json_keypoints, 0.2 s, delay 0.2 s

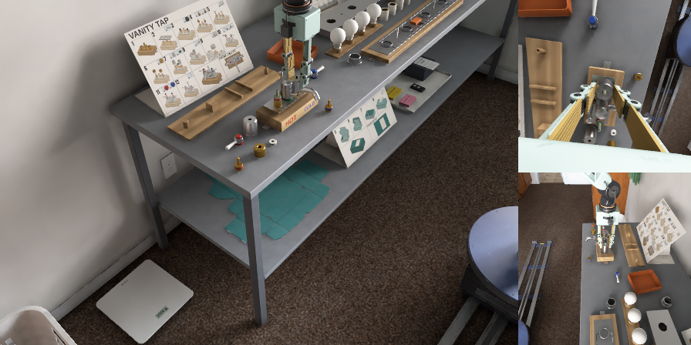R 846 389 915, 0 0 -100, -100 0 0, 45. Base. Camera -37 1519 1842, 50 -52 -69, -75 -66 -5
{"arm": {"points": [846.4, 389.4, 1035.1, 878.6, 389.1, 915.1, 813.6, 389.4, 915.2]}, "base": [0.0, 0.0, 0.000]}

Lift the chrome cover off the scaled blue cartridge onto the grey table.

{"arm": {"points": [846.5, 389.4, 1045.1, 876.0, 389.2, 925.1, 816.2, 389.4, 925.2]}, "base": [0.0, -0.1, 0.000]}
